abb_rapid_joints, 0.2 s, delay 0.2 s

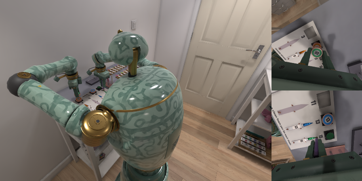R joints 101 34 -77 111 137 -126 32, 474 -125 71, -2 0 -100, 100 -1 -2, 11. L joints 126 18 -108 92 139 -94 148, 525 54 82, 0 0 -100, 77 -64 0, 36. Torso joints 206. Base. Camera -168 420 625, 44 -68 -59, -82 -57 3
T_ROB_R: MoveAbsJ [101.1,34.3,-77.3,111.1,136.8,-126.2,32.0], vmax, fine, tool0;
T_ROB_R: g_MoveTo 11.2;
T_ROB_L: MoveAbsJ [125.9,17.6,-108.1,91.8,139.0,-94.2,147.6], vmax, fine, tool0;
T_ROB_L: g_MoveTo 36.1;
Set_torso [206.4];
Set_base [0.0,0.0,0.0];

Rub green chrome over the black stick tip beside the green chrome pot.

T_ROB_R: MoveAbsJ [100.7,34.3,-77.1,110.9,136.1,-126.3,31.6], vmax, fine, tool0;
T_ROB_R: g_MoveTo 0.1;
T_ROB_L: g_MoveTo 22.1;
